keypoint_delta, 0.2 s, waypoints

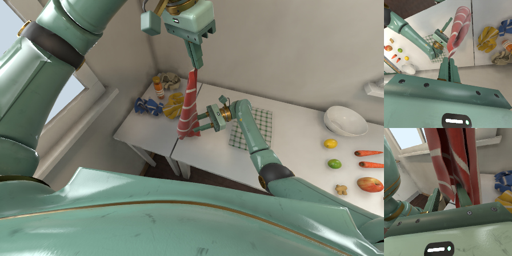R 12 471 289, -95 18 -27, -27 0 96, 40. L 14 206 320, 26 97 5, -65 13 75, 2. Base. Head 8 60. Camera 686, 0 87 50, 100 0 0

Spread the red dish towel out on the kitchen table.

R500500500500499499500499499 L500500500503499497497500504
